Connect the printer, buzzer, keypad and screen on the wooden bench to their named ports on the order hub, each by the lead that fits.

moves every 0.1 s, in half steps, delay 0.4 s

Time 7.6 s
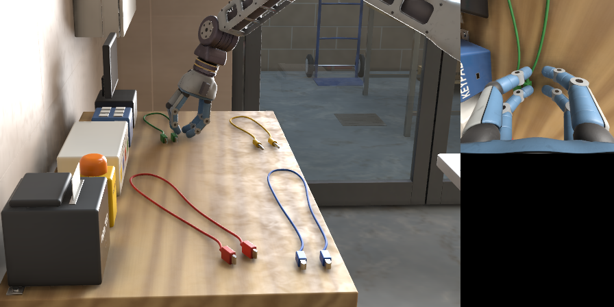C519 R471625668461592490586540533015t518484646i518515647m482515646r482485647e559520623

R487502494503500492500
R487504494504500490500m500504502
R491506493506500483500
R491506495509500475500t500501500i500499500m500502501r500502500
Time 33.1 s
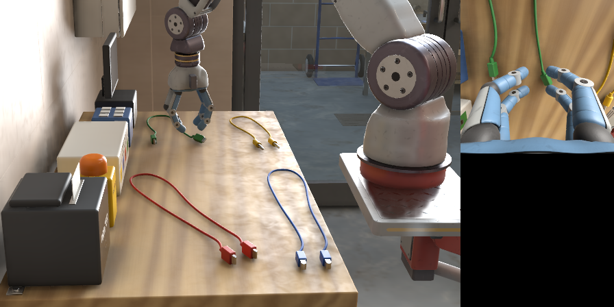C519 R477619659504600508593494536025t518480647i518521646m482521646r482479646e525489611

R503526501
R500528500
R500526500502500499500t500502500i500499500m500499500r500501500
R498516501506500493500t500505500i500496500m500496500r500504500
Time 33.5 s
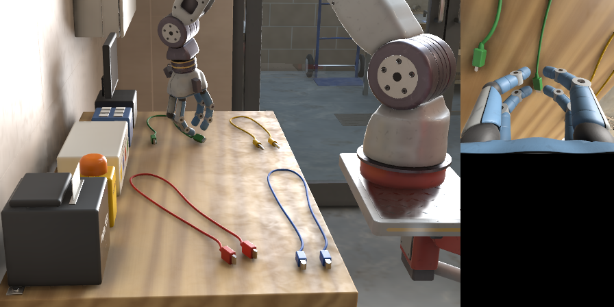C519 R479621661512598516578480560019t518482646i518517646m482517646r482483645e522491610

R498510501511500489500r500502501
R500510500509500490500m500496500r500501501
R503508501501502497500t500505498i500491497m500491497r500506499
R505510502489502511500t500518491i500472485m500471485r500525488
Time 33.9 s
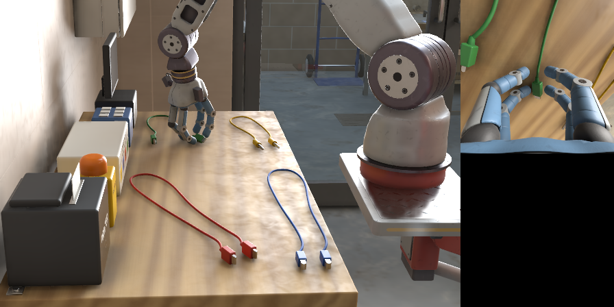C519 R479626661514597519573477564023t518480647i518519646m482520646r482480646e520493611

R508512503479500522500t500528483i500460472m500457471r500539475
R509510505470500526500t500521487i500471480m500459474r500534479
R505508507467502525500t500515491i500478487m500464479r500527485
R502510504478502516500t500513493i500482490m500467482r500524488
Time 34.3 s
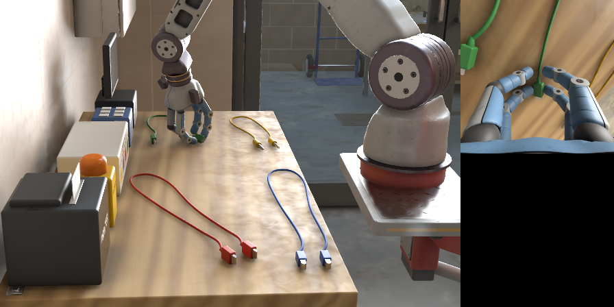C519 R479626661519595524571470564013t518486646i518516646m482518647r482485645e517495610

R500510500t500512494i500483491m500469484r500522490
R499510498497500503500t500513493i500482490m500468484r500523489
Rt500513494i500483491m500469485
Rt500512494m500470486r500522490
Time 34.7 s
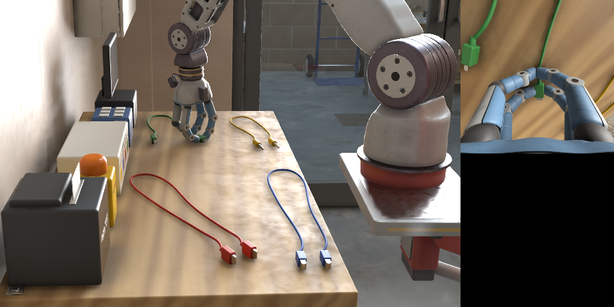C519 R480627661505600507574491566000t518494642i518503641m482517645r482490642e524494616

Rt501511495i500485493m500471487r500521491
R499510498t500492503i500512505m500497501r500496504
R499508498t500495503i500509505m500502501r500493504
Rt500499502i500504504
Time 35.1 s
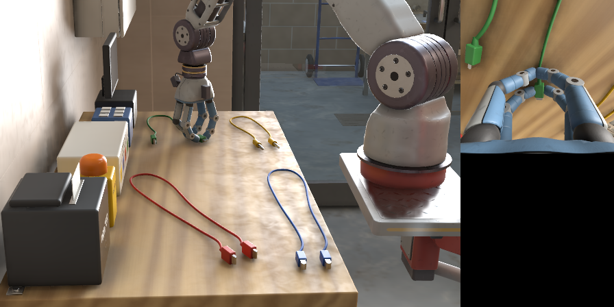C519 R480627661501600501575499566000t518493643i518504641m482517645r482490643e525494618

Rt500502501r500496501
Rt500504501i500501503
Rt500504501i500500503
Rt500505500i500499502
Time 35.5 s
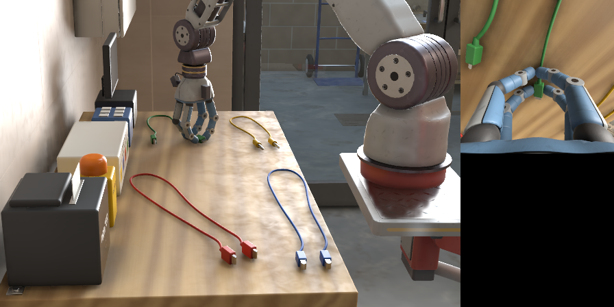C519 R480627661501600501575499566000t518490645i518505643m482517646r482487645e525494617

Rt500506499i500498501
Rt500507499i500497501
hold
Rt500507499i500496501
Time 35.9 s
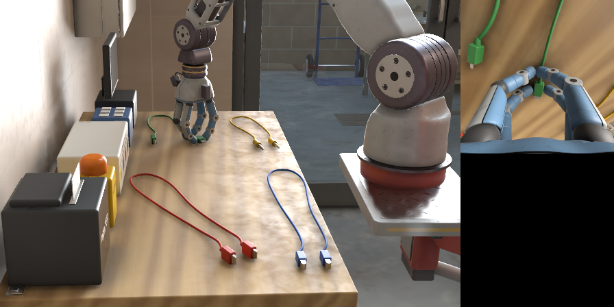C519 R479627661500600501575500566000t518491647i518506645m482518646r482484646e525493617

R500510500i500495500
R500500500t500518490i500480489m500479492r500521491
R500486500t500532478i500462471m500460477r500540476
R500468500t500540468i500452454m500452464r500548463
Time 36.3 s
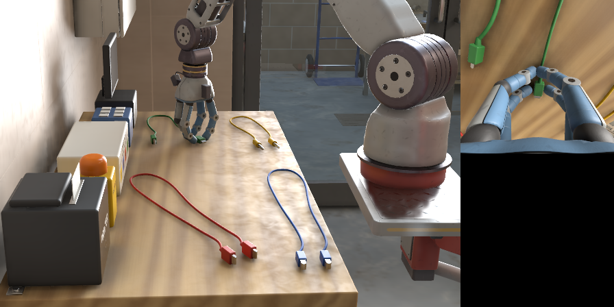C519 R479627661499600501575500566000t518493648i518505646m482519646r482483647e526493617

R500458500m500453464r500546464
R500472500
Ri500452456r500545465
hold
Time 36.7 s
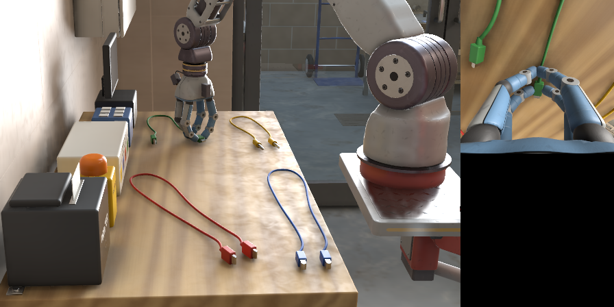C519 R479625661500600501575500566000t518495648i518504647m482515645r482487645e526492617

Rt501538470i500453456
R500496500t501533475i500458464m500459472r500540472
R500476500t500527481i500465473m500465480r500533480
R500458500t500521486i500473481m500473486r500526487
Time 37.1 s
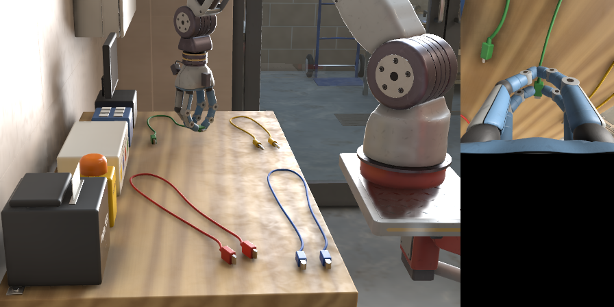C519 R480620661500600500575500566000t518496647i518504646m482514645r482488644e528489615

R500466500t500514491i500482489m500482492r500517493
Rt500507495i500492495m500491497r500508497
Rt500502498i500498499m500497500r500502500
Rt500502498i500499499m500497499
Rr500503499
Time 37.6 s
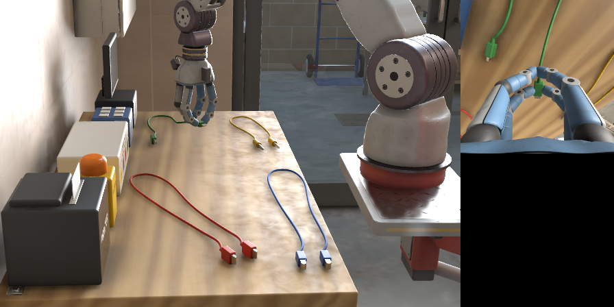C519 R480615661500600500575500566000t518495647i518504646m482515645r482488645e530487613

B494499505
B480499516
B465499527
B458498532
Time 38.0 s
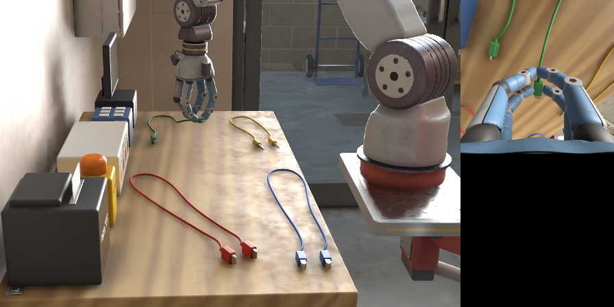C519 R480614661500600500575500566000t518493646i518506646m482516646r482486646e530486613

B462499529
B476501519
hold
hold
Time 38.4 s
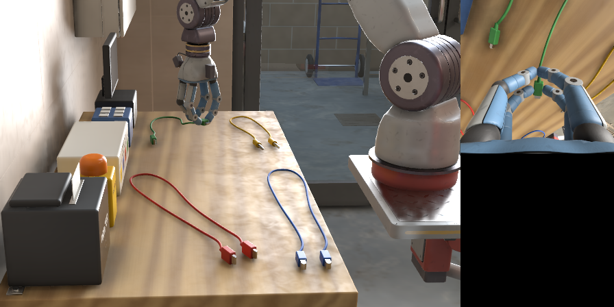C519 R483614654500600500572500569000t518493646i518506645m482516646r482486646e536486608

hold
hold
hold
hold
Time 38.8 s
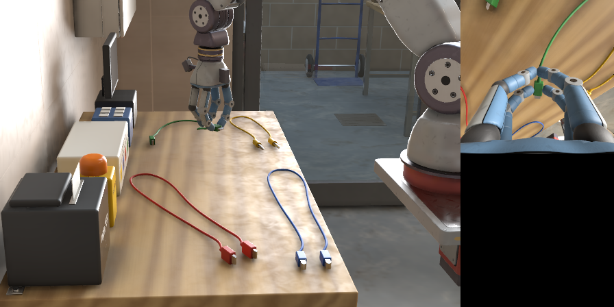C519 R489613644500600501568500573000t518493646i518506645m482516646r482486646e545486601

hold
hold
hold
hold
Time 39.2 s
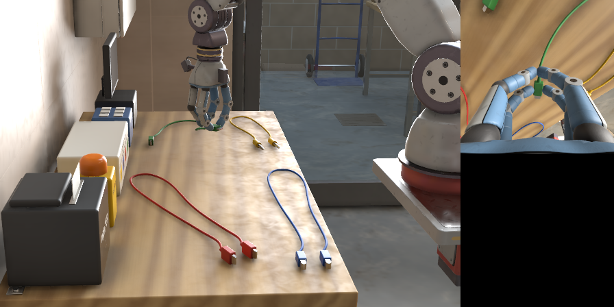C519 R489614645500600500568500573000t518493646i518506645m482516646r482486646e544486601

hold
hold
hold
hold
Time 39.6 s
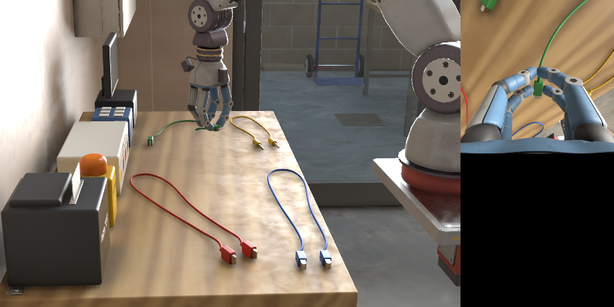C519 R489614644500600500568500573000t518493646i518506645m482516646r482486646e544486601

hold
hold
hold
Rt500502499
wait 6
Rt500503499
hold
hold
hold
R492490494500488500500
R483482486500472500500
R477484480500450500500
R475492474500430500500
R478496471500422500500
R483498472500420500500
R485500471498420501500
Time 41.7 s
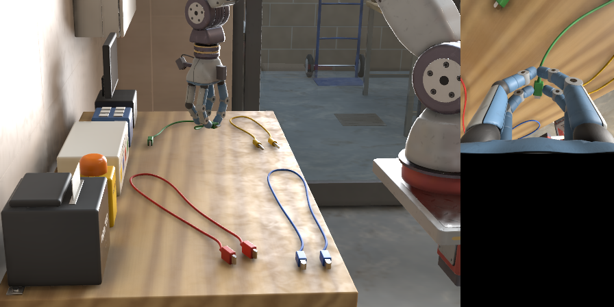C519 R487612643500600500561500580000t518493646i518506645m482516646r482486646e544486600

R485500473498420501500
R490500474500420500500
R490502474500420500500
R492502475500422500500
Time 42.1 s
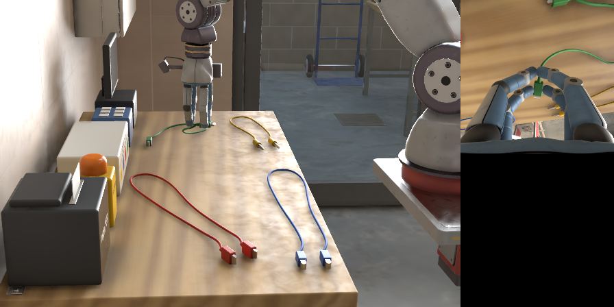C519 R482611637500600500503500600000t518493646i518506645m482516646r482486646e542486597

R495502478498422501500
R496500480498420501500
R497502482500420500500
R498502482500420500500
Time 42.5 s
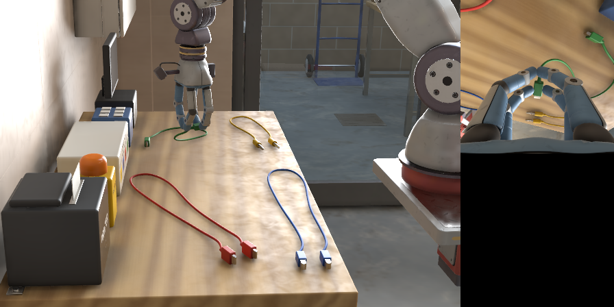C519 R480611631500600499447501585000t518493646i518506645m482516646r482486646e541485594

R499502484500420500500
R498502486500420500500
R498502488499420498500
R498504492499420498500
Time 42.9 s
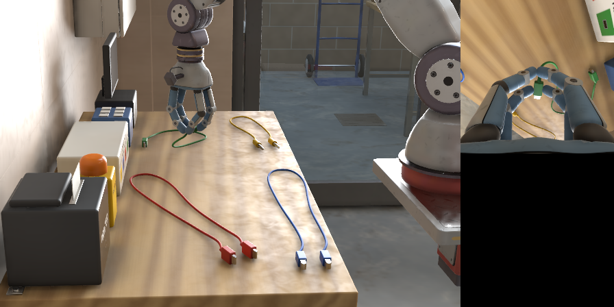C519 R479611627500600499409501541000t518493646i518506645m482516646r482486646e540485592

R496504495500420500500
R496504495500420500500
R494504495499420498500
R491506499499422498500
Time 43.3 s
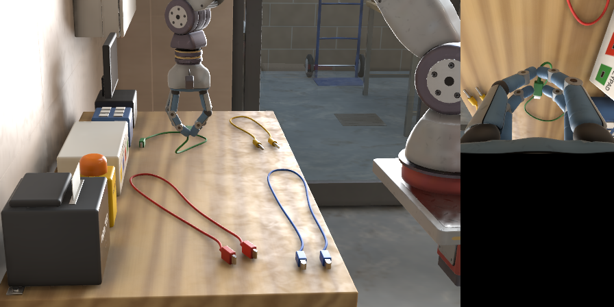C519 R479611624502600499402502483000t518493646i518506645m482516646r482486646e539485591

R490506501500422500500
R488506502500420500500
R484506503500420500500
R480508504500420500500
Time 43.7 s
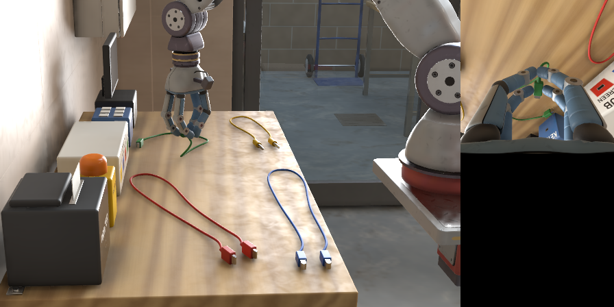C519 R478613623503600500428502431000t518493646i518506645m482516646r482486646e538486590

R476512505500424500500
R463518503502440499500
R454522500502460499500
R453524498500480500500t500510495i500488494m500487495r500512495
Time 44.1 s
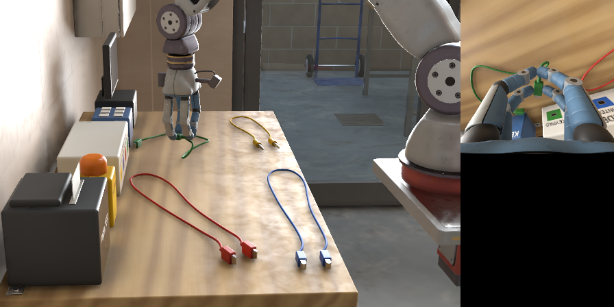C519 R475614624503600501478502402000t518493646i518506645m482516646r482486646e536487590

R460520498t500524485i500468479m500468482r500532482
R476512497t500535474i500455461m500454466r500546465
Rt500536473i500454459m500453464r500547463
Rt500536473
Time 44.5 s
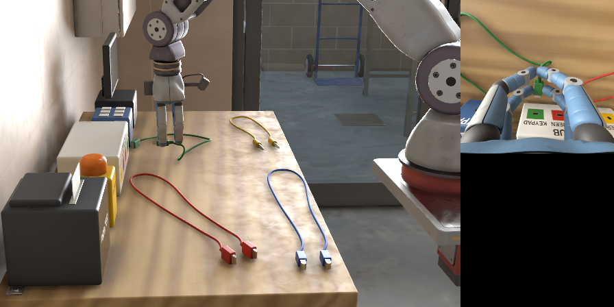C519 R468617624503600503516502401000t518493646i518506645m482516646r482486646e531493591

Ri500454459r500545464
R498500501i500453459
R490500501501502502500t500536473
R481500500
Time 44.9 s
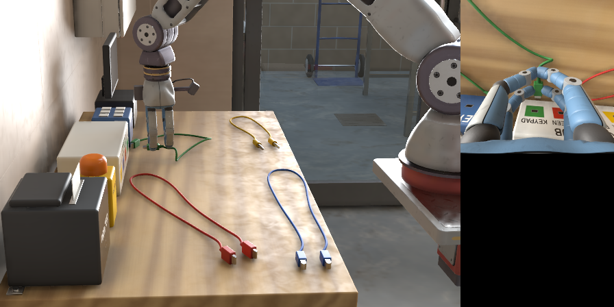C519 R462620624503600502518502402000t518496645i518505644m482514645r482488645e527497591

R479498498499504504500
R479498498499504504500t501537473i500452458
R477498501501504504500
R479500500501504502500
R483498499501502502500
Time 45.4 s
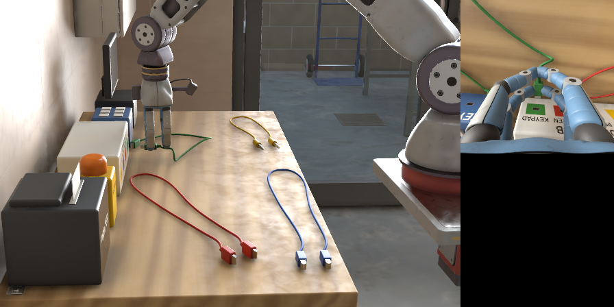C519 R460620624502600503517502402000t518497645i518505645m482514645r482488645e526498591

R487500498503500501500
R489500497
R491500499
R490500501
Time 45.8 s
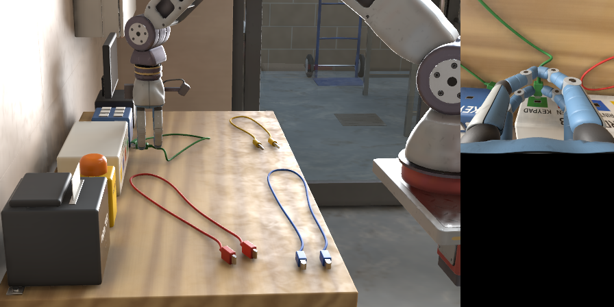C519 R456620624499600503514503401000t519497646i518506645m482514645r482488645e525499591

R489500499
R487498500
R485498500
R483498499
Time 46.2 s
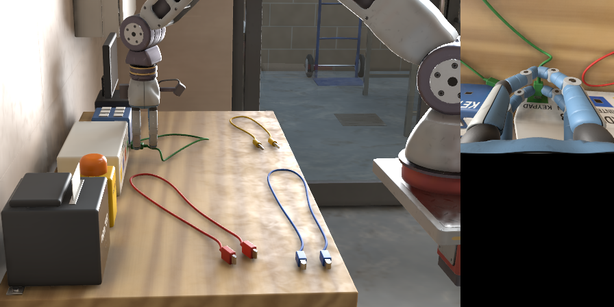C519 R453620624499600504514504401000t519497646i518506645m482514645r482488645e524500591

R481498500
R483498499
R481498500
R481498500
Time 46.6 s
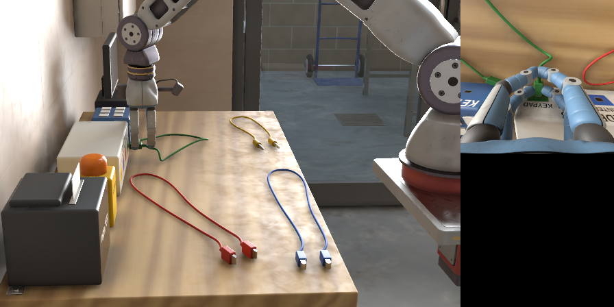C519 R452620624500600504514504401000t519497646i518506645m482514645r482489645e523501591

hold
hold
R490498501r500545465
R498498501
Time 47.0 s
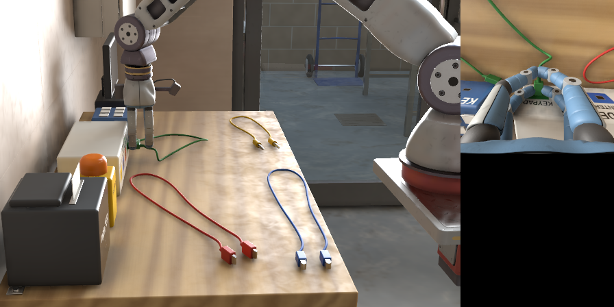C519 R451620623500600503514503401000t519497646i518506645m482514645r482489645e522503591

R500498500
R502500499
hold
hold
hold
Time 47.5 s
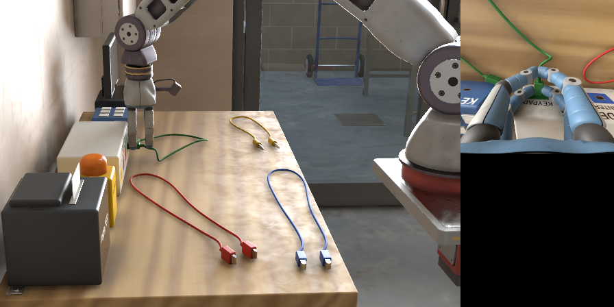C519 R451620623500600504514504401000t519497646i518506645m482514645r482488645e523502590

R498498501t500536472i500452458m500454465r500545465
Rt500525482i500463473m500464477r500535477
Rt500500496i500492494m500488495r500510495
Rt500482500i500515501m500507501r500490501
Rt500481501i500521502m500510502r500487502
Ri500519503m500511502r500486502
Ri500509501m500506501r500493501
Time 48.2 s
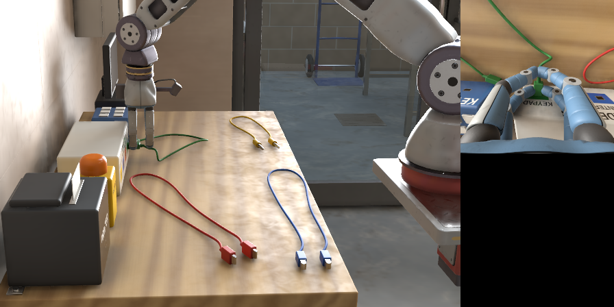C519 R451620623499600504514504401000t519497646i518506645m482514645r482488645e523502590

Rm500501500r500499500
hold
hold
R504476501498500501500
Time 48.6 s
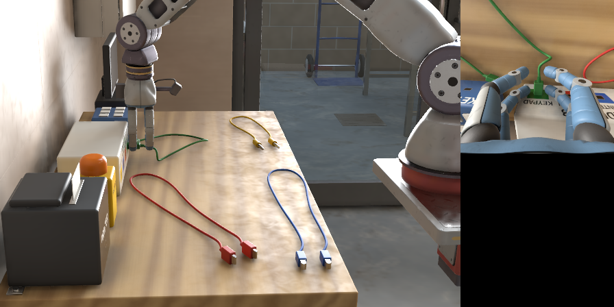C519 R451619623499600504514504401023t519480646i518519646m482521646r482479646e523501590

R513452502
R542440508
R571450513
R575460533
R562476550
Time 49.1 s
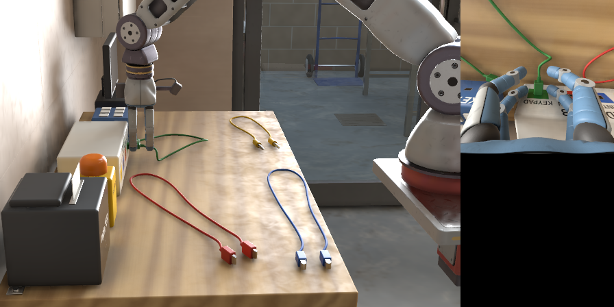C519 R451619623499600504514504401032t519476647i518524647m482524647r482476647e524500590

R541486552499500498500
R521490542
R508496525
hold
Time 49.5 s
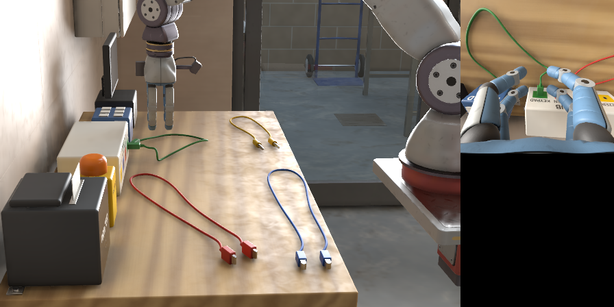C519 R464607627498600503514503401032t519476647i518524647m482524647r482476647e534489590

hold
hold
R492504521500496500500
R483510545500488500500
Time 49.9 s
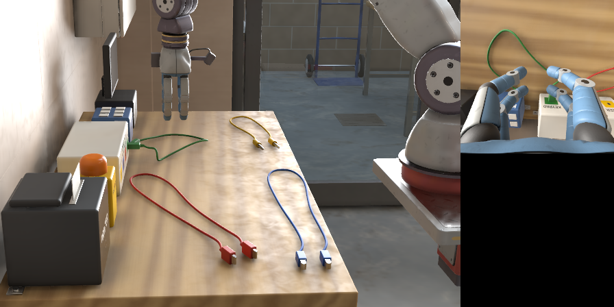C519 R470604636499600503514503401032t519476647i518524647m482524647r482476647e538488594

R477514566497476499500
R471516576497466499500
R467522582497462499500
R463526575500462500500
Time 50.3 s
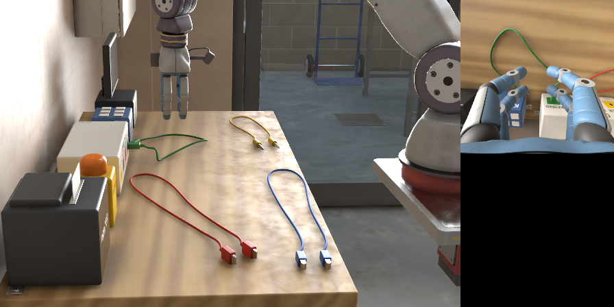C519 R469605639499600503516503401032t519476647i518524647m482524647r482476647e537489595

R461534563500464500500
R463542549500470500500
R474544531500482500500
R486536515500492500500
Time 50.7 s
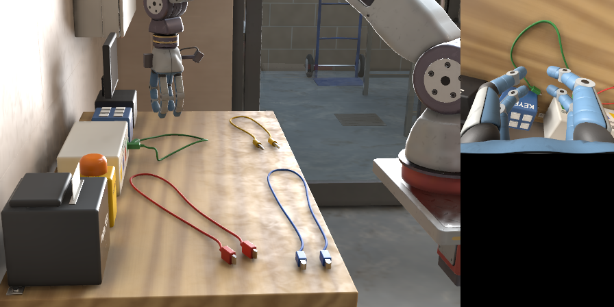C519 R462609655500600500540500408032t519476647i518524647m482524647r482476647e532500605

R493520504
hold
R500500500
hold
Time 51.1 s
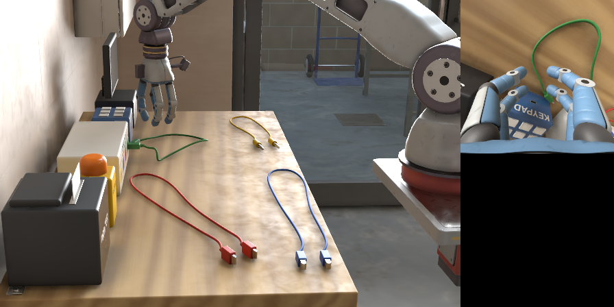C519 R456617664500600500556500417032t519476647i518524647m482524647r482476647e526515612

Rt500502500i500498500m500497500r500502500
R500506500500498500500t500501500i500499500m500498500r500501500
R500512500500496500500t500511496i500485495m500484495r500515495
R502516499t500502500i500499500m500498500r500501500
R501516497500498500500t500503499i500496499m500495499r500504499
